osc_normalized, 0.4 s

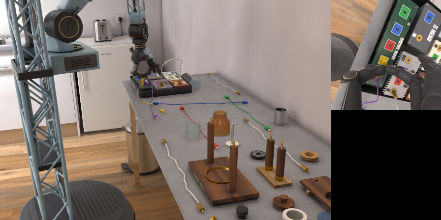R 514 214 89, 14 19 -97, 97 15 17, 0, tips 0 -11 158, 30 94 176, 0 7 161, -30 95 176. Base. Camera -250 -1659 599, 41 85 -33, 90 -44 -3

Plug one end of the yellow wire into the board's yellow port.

[0.006, 0.010, 0.108, -0.050, -0.036, 0.204, 1.00, 0.000, -0.012, 0.005, 0.000, 0.000, 0.000, 0.000, 0.025, 0.015, 0.000, -0.006, 0.001, 0.000, 0.000, 0.000]
